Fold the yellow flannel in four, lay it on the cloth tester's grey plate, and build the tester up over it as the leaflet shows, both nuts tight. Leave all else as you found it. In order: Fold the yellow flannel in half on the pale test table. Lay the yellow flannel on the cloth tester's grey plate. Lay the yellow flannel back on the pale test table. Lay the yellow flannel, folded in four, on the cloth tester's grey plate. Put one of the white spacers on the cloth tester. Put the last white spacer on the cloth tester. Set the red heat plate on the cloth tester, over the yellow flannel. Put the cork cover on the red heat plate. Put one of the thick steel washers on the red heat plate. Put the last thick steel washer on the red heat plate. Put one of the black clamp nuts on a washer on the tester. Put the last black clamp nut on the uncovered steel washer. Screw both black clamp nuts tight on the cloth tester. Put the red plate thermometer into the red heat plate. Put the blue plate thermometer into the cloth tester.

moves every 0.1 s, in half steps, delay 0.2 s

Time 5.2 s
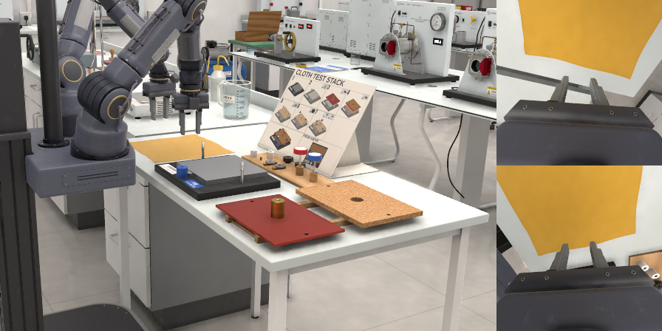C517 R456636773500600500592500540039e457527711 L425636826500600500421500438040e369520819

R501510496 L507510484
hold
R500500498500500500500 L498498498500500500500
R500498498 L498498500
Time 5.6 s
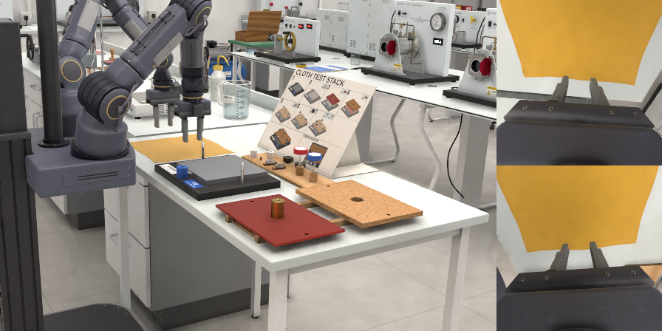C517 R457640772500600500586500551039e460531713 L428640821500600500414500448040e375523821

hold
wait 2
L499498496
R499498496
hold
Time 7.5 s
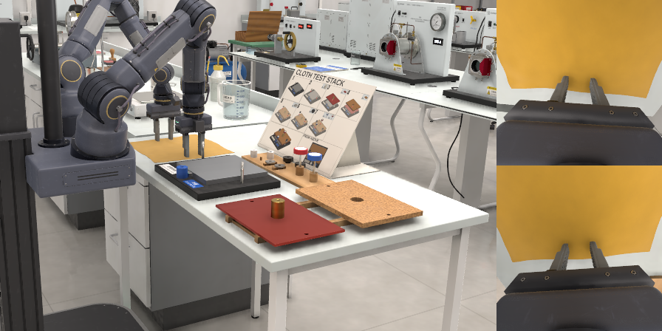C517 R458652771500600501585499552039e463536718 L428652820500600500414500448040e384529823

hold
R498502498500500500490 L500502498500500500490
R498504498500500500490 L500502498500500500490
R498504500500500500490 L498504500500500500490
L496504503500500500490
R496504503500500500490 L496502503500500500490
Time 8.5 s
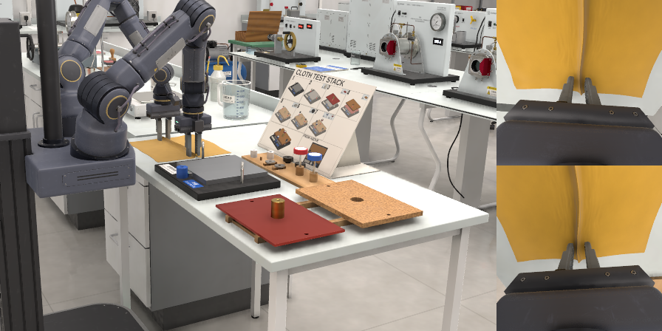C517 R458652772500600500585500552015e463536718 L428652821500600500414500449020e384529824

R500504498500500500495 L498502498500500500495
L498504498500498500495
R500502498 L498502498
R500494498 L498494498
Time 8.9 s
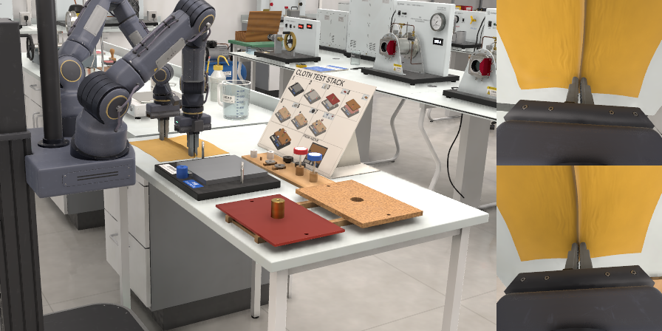C517 R457652772500600500585500552003e463536719 L428652821500600500414501449003e383529824

R500486498 L498484498
R498480498 L500478498
R498478498 L500478498
R500486498
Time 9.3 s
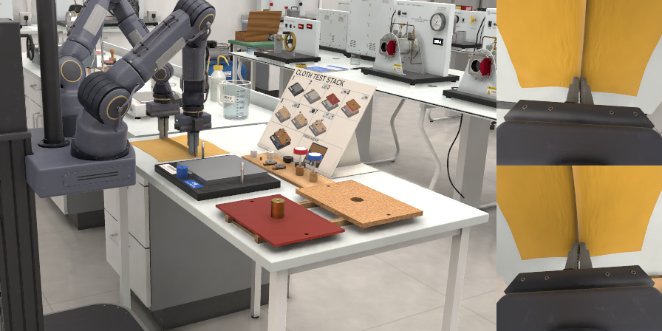C517 R457651772500600500585500552002e462536718 L428650821500600500415500448003e382528823

hold
L500498498
hold
R497496496 L498494498
R497480494 L497480496
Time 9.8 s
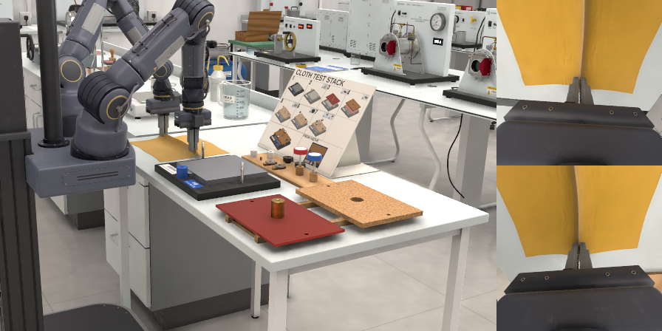C517 R457648772500600500585500552002e462534716 L428648821500600500415500448003e381527823

R497458492 L497458492
R490434488e490470459 L487434486
R478420480 L478420480
R464418472 L465418474
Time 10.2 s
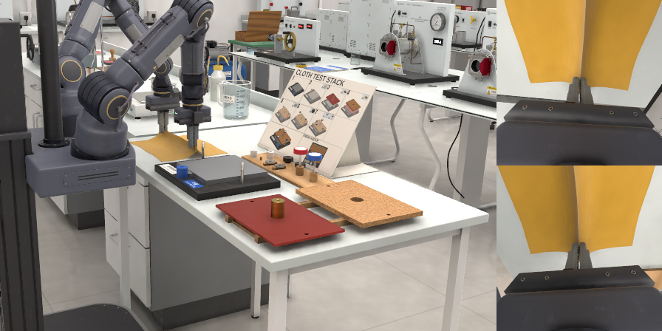C517 R457644771500600500585500552002e461532714 L427644821500600500415500448003e378524821

R451420468 L453420468
R447428465 L447428467
R449436467 L449436469
R461450475 L461450475
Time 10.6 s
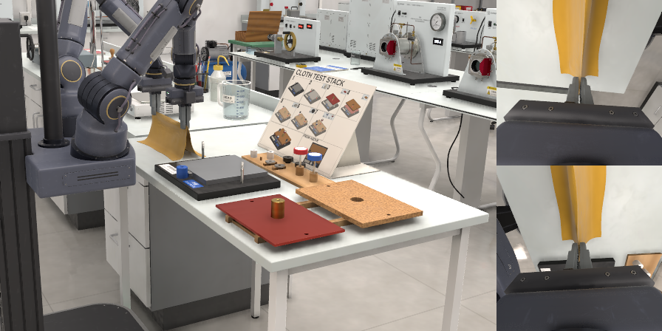C517 R450627766500600500585499552002e454522703 L420626815501600501415501448003e362515812

R474470482 L474470482
R497504496 L495504497
R518536511498500502500 L518534511498502502500
R539556523494500511500 L539554523494500509500
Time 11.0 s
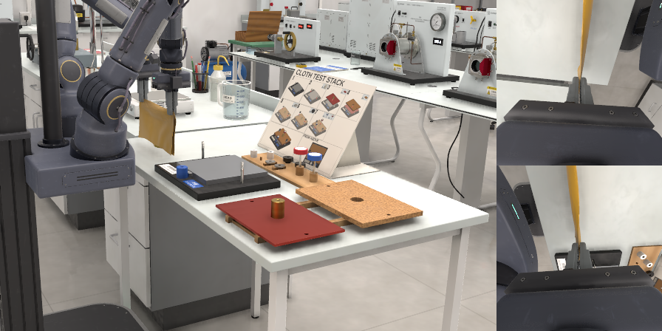C517 R441616761501600500585499552002e448516694 L412616810501600501415501448003e349510802

R551560531491500518500 L551560531489500518500
R557560534488500523500 L557560534486500523500
R557558534484500525500 L557558534484500525500
R559558534482500526500 L558558536485500527500
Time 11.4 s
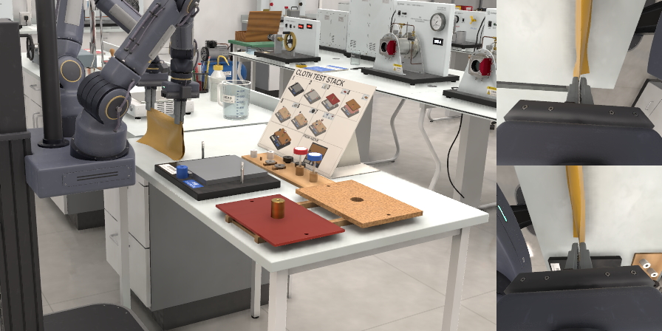C517 R449626766493600496585508552002e456524703 L419626815493600496415492448003e364516813

R557556534482500526500 L558556536485500527500
R560558536483500528500 L559556534485500527500
R558556536484500525500 L557556534484500525500
R548546530488500521500 L548546530488500521500
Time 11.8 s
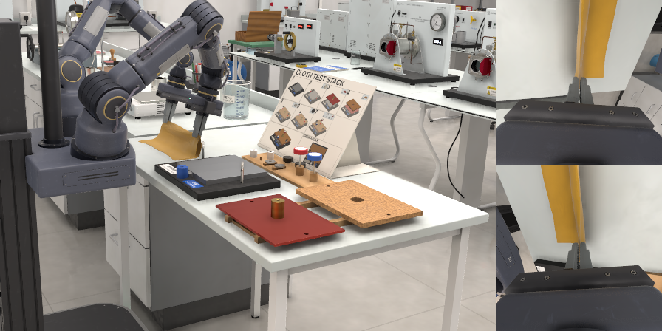C517 R461639773474595484581531550002e469543716 L432639823473595484419469451002e387533826

R534530520492500514521 L534532520492500514521
R520512510497500507500 L520512510495500507500
R507496503 L507496505
R500492500
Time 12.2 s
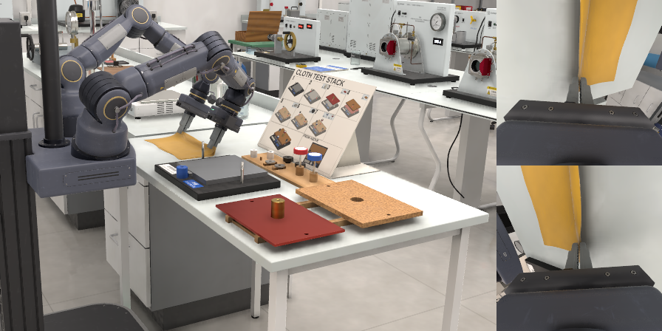C517 R472649780458587475574549546002e474564727 L442649829458587475425451455002e404552830

R502494502500500500500 L502494500
R516492509 L516490507
R527484515 L527484515502500500500
R530476517503502495500 L532476517503500495500
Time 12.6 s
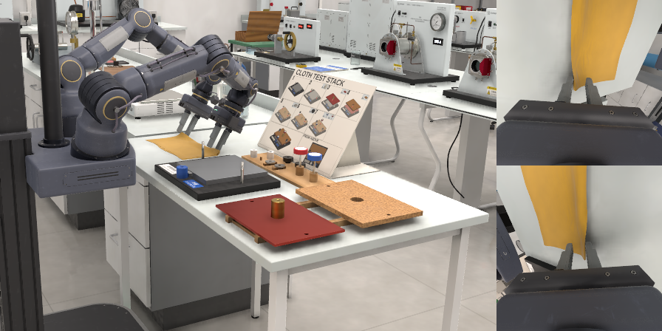C517 R473648781457587474574550546023e474565728 L444648830457587474426450455023e405554830

R525470514506502489500 L527470513506500489500
R513466506512500479500 L514464508513500481500
R502464500517500472500 L500464500518500474500
R497460494519500468500 L495462495519500468500e440430495
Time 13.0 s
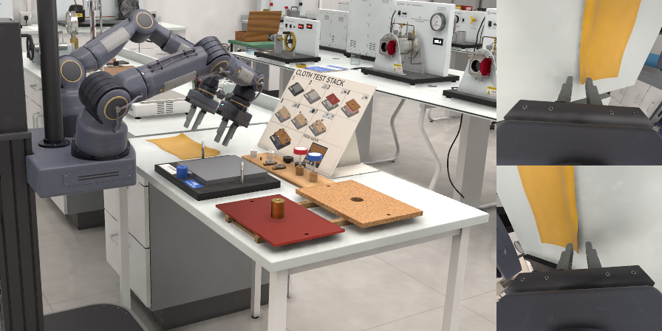C517 R480644784460589477576546546023e472565730 L450644833461589476424454454023e406554829

R495462495519500470500 L495462495519500470500e440436493
R495470497516500477500 L495468497516500475500
R497480496509500484500 L497480496509500484500
R498490498505500493500 L500490498504500491500
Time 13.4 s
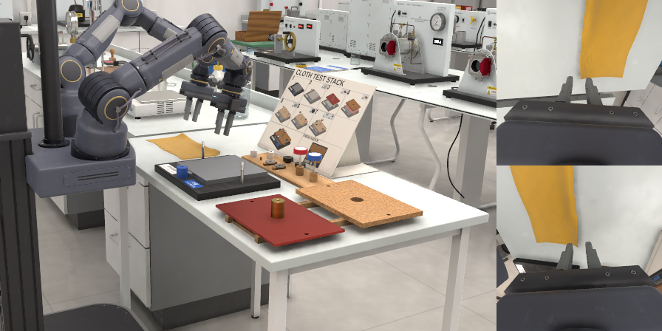C517 R479636784481598489583522551023e470548721 L450636833481597489417478450023e394539827

L500496498
hold
hold
R496498503502492498524 L494498489502492500524
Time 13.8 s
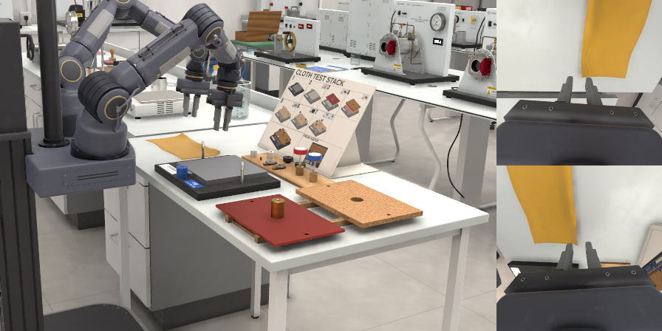C517 R479634784488599493585514551023e468543719 L450633833489599493415487449023e390534826

R496498509504482497500e503510506 L488498478504482499500
R491498516504472497500e503512508 L484498466504472497500
R491498518506466497500 L480500459504466497500
R488498521505462495500 L479498455506462497500
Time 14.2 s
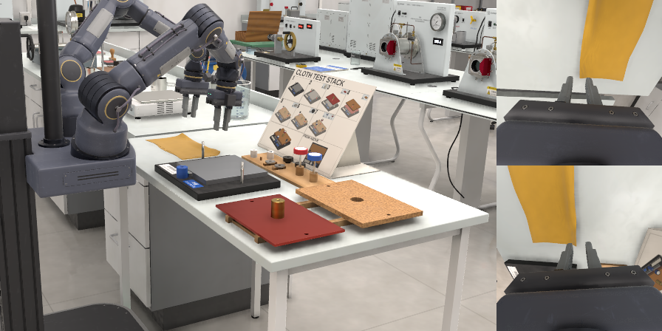C517 R479634785489599494581513557023e468544719 L448633831489599494419488443023e389533825

R490500520505462495500 L478498457506462497500
R488498523506462497500 L480498457505462495500
R490498522506464497500 L480500457506462497500
R490500520505464495500 L477498455506464497500
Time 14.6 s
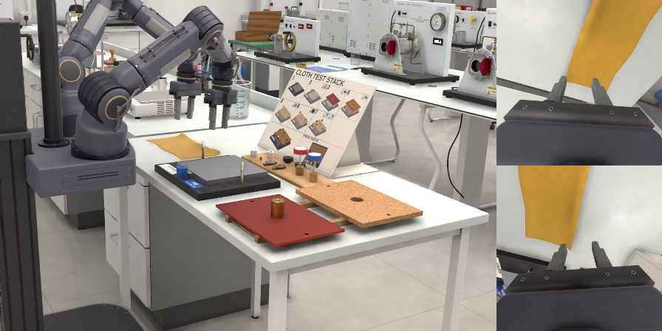C517 R477634790494600495563508577047e468545722 L444633822493600495436492423047e386527820

R488500521506462497500 L478498457504464497500
R488498521506462497500 L477498455503462495500
R488498521506464497500 L480500457506462497500
R485500519506462497500 L482500459506462497500
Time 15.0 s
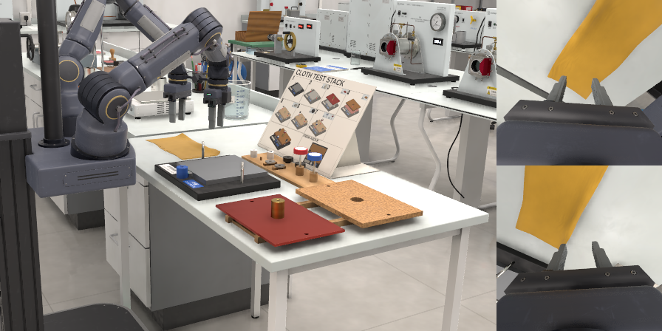C517 R474634795497600497539504592047e467546724 L440634813497600497460496408047e383522814

R483504517504462497500 L487502462504462497500
R478506512502462498500 L492506467502462500500
R474508511502462500500 L496510468500462500500
R471510509502462500500 L498512470500462500500
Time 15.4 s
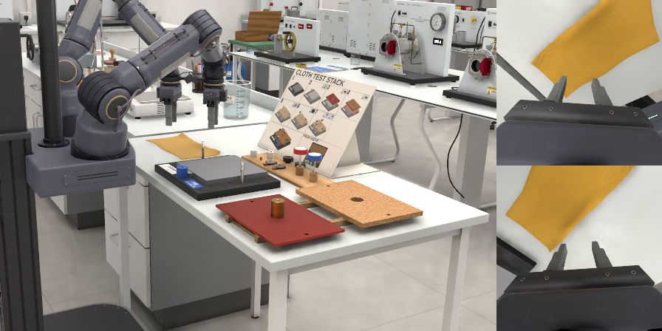C517 R472634800500600500512500599047e467548726 L436634805500600500488500401047e383518808

R469512508500462500500 L499510472500460500500
R471510507500462500500 L497510472500462500500
R471510507500462500500 L497512470500462500500
R471510507500462500500 L499510472500462500500
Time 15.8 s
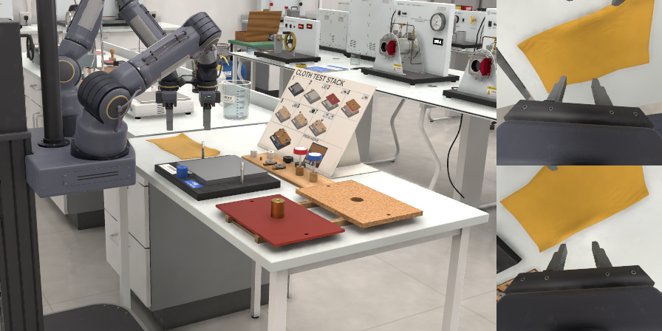C517 R466636802500600500483500599047e466550729 L436636799500600501517501401047e386517804

R473510507500464500500 L499508474500464498500
R479508506502472500500 L500508478500472498500
R484504503502482500500 L499506484500482500500
R490502500500490500500 L498502490500490500500
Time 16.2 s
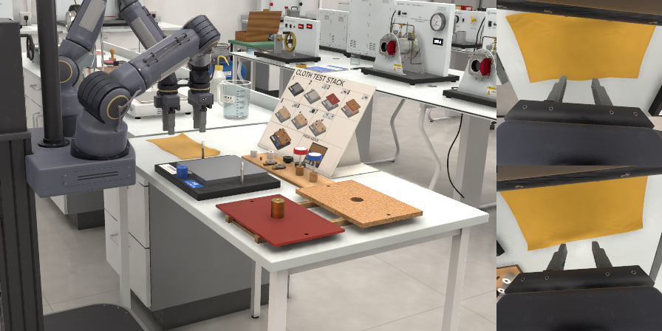C517 R460639804500600500456500590047e465552731 L435639793500600501544500410047e390516799

hold
hold
R500498498
R500502498 L500502498
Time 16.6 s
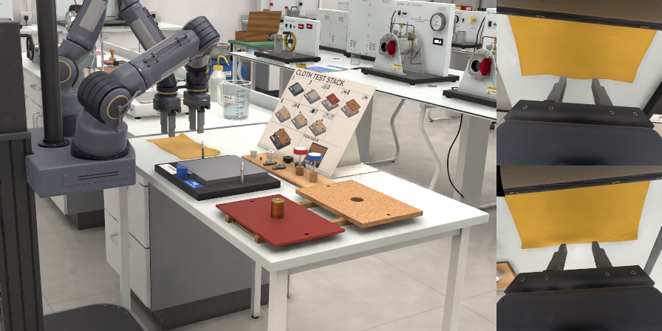C517 R458640805500600500448500585047e465552732 L435640791500600501552500414047e391516797

R501518494 L501518496
R502538489e511522502 L503538493498500500500
R502546489e513526502 L505546493
R501542492500502500500 L505542493
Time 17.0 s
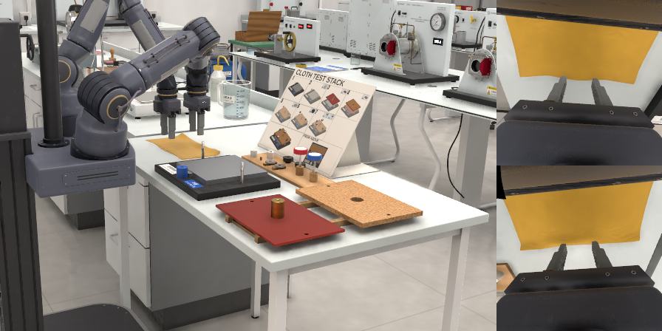C517 R458643804500600500448500585047e465553732 L435643791500600500552500414047e393517797

R499532494 L501532496
R499522496 L497522496
R500512498 L498510498
L500502498
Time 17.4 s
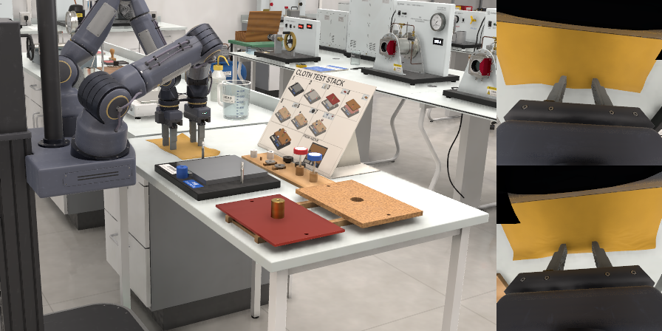C517 R458651803500600500449500586047e467557733 L436651790500600500552500414047e401522797

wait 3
R498502498500500500490 L500502498500500500490
R498504498500500500490 L498504498500500500490
R498504498500500500490 L498504498500500500490
R495504497 L495504497500500500490
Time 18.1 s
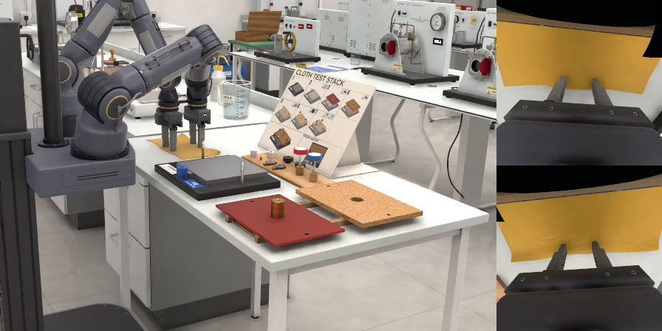C517 R458652803500600500449500586047e467558733 L436652790500600500552500414047e402523796

R495504497500500500490 L495504497500500500490
R495504497500500500490 L493504497500500500490
R495504497500500500490 L495504497500500500490
R495504497500500500490 L495504497500500500490
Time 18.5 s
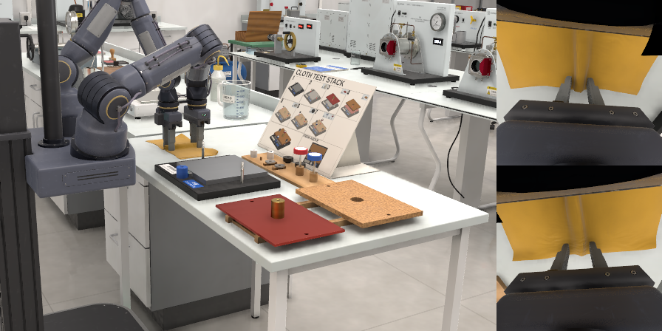C517 R458652803500600500449500586037e467558733 L436652789500600500551500414027e402523796

R497504496500500500490 L496504499500500500490
R497504496500500500490 L496504499500500500491
R500504498500500500491 L496504499500500502494
R500504498500500500491 L496502499500500502494
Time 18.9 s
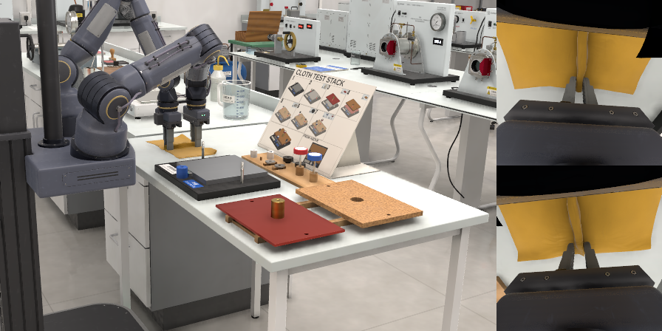C517 R458652803500600500449500586018e467558733 L436652789501600500551500414012e402523796

R500496498500500500494 L498494498500500500494
R500486498500500500494 L498484498
R500480498500500500495 L498478498
R498480498 L498480498
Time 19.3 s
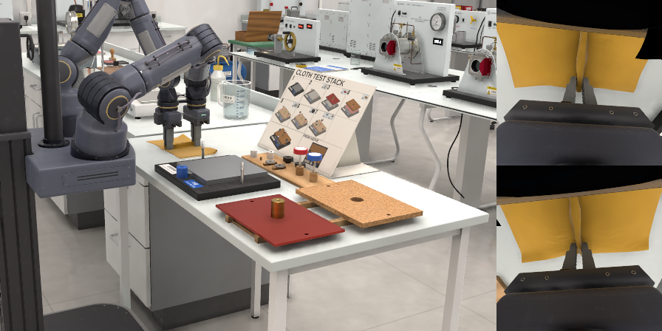C517 R458651803500600500449500586008e467558733 L436651789500600500552500414011e402522796

R498486498 L498488498
hold
L500498498
hold
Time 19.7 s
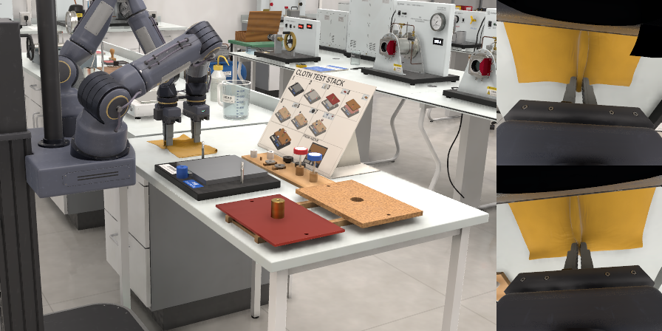C517 R458648802500600500449500586005e467556732 L435648789500600500552500414011e399520796

R500494500 L500494498
R500476500 L498476500
R498450500 L498450500
R498420500 L498422500
R498400502 L500402502
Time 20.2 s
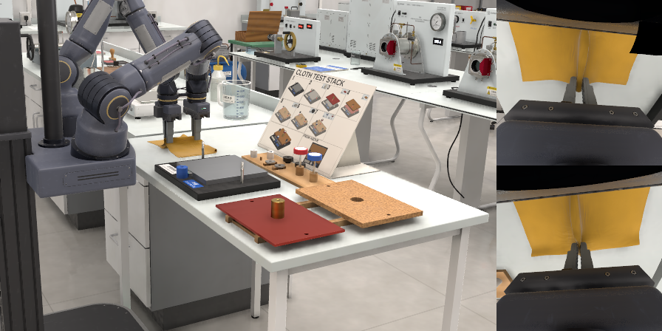C517 R458645803500600500449500586005e467555732 L436644790500600500552500414011e397519796

R500390502 L501390504
R498392500500502500500 L496392503500502502500
R493404493500512500500e487466482 L486404503500512502500
R485424483500524500500 L476424500500524500500
